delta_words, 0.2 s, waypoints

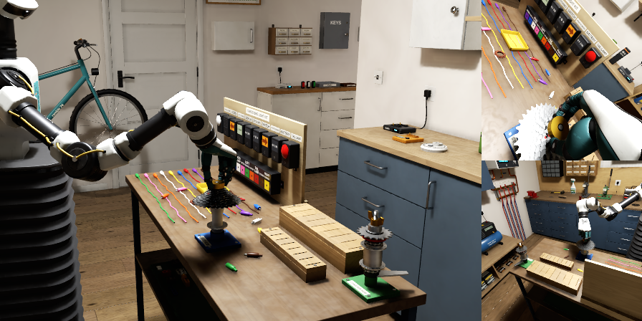R -63 403 1306, 1 100 0, 63 0 78, 33, tips 15 23 124, 24 71 125, 6 71 126, -10 40 61, -21 40 55. Base. Camera 581, 0 25 97, 100 -1 0

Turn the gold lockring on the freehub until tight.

R right 1 near 1 cw 28 close 14t502521494i499489498m500486496r500500498l500500499 B500500500
